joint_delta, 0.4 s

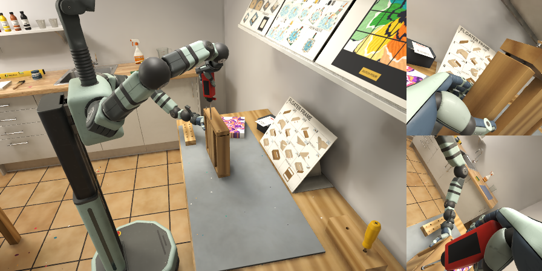R joints 140 37 48 84 22 -64 -91, 500 -128 429, 1 16 -99, 1 99 16, 25, tips -17 18 97, 18 51 103, 5 61 105, -12 60 102. L joints 72 27 56 73 -39 -14 -8, 556 -25 151, -17 -98 -9, -98 17 0, 52, tips 12 -7 105, 16 -71 105, 3 -71 105, -11 -72 102. Torso joints 832. Base. Camera 107 -1086 816, 30 80 -53, 92 -39 -7

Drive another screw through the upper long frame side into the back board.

R482503496505497511498485t533548479i499480490m498484494r502491498 L501500500499501498502485t503460489i500525495m500513497r501506499 T499 B500500500
